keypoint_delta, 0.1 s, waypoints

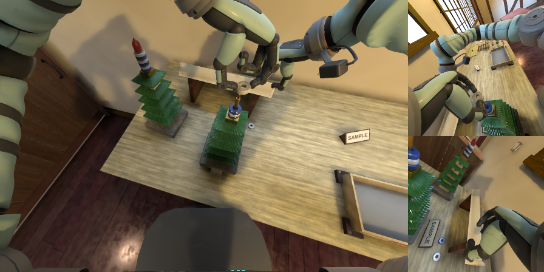R 158 249 284, 0 100 0, -70 0 71, 20, tips 14 17 91, 14 62 91, 5 37 62. L 61 156 164, 6 97 -25, -97 0 -24, 11, tips 14 -22 91, 15 -54 92, 6 -38 54. Base. Head 0 46. Camera 452, 0 89 46, 100 0 0

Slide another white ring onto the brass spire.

R498500501497500501503500495t500500500i500500500m500500500 L500500500511500503489500497t500497498i501505498m500500499 B500500500
